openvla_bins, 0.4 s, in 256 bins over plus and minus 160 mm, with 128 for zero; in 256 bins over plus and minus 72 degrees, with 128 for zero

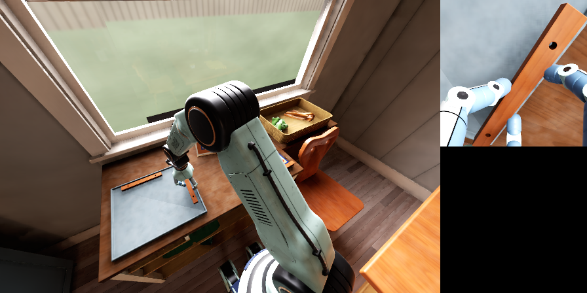R -167 186 737, 0 69 72, 88 -33 32, 50, tips 0 -12 148, 38 22 147, -37 22 147. Base. Camera 717, 0 -69 -72

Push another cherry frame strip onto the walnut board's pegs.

154 116 132 128 115 114 63 128 128 128 128 128 128 128 128 128 128 128 128
